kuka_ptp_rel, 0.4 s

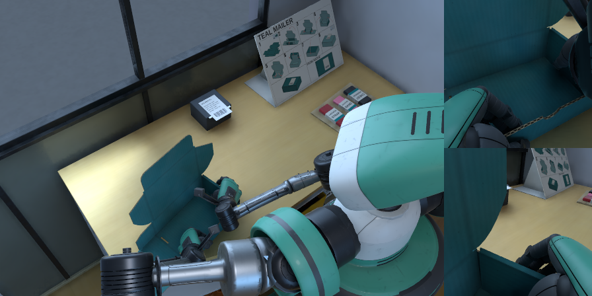R joints 53 -13 -94 64 -1 -102 152, 467 130 41, 55 13 -82, 48 -86 18, 23, tips 12 29 123, 21 68 125, 4 67 125, -13 67 122, -28 70 109. L joints -55 112 -3 126 138 26 -1, 326 237 29, 1 -57 -82, -98 -18 12, 0, tips 16 -41 123, 19 -54 125, 3 -53 123, -13 -53 120, -27 -56 108. Torso joints 301. Base. Camera -189 484 1205, 54 -31 -78, -51 -86 0

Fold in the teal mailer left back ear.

R: PTP_REL {A1 -1.05, A2 14.32, A3 6.87, A4 21.58, A5 3.67, A6 6.59, A7 -7.90}
R: GRIP(29.6)
R: SET_thumb({thumb_x 0.8, thumb_y -1.0, thumb_z 0.1})
R: SET_index({index_x 0.1, index_y 1.4, index_z 0.0})
R: SET_middle({middle_x 0.0, middle_y 1.1, middle_z 0.1})
R: SET_ring({ring_x 0.6, ring_y 1.9, ring_z 0.0})
R: SET_little({little_x 0.1, little_y 1.3, little_z 0.0})
L: PTP_REL {A1 -0.26, A2 -0.17, A3 0.22, A4 -0.21, A5 -0.18, A6 -0.17, A7 0.07}
L: GRIP(0.2)
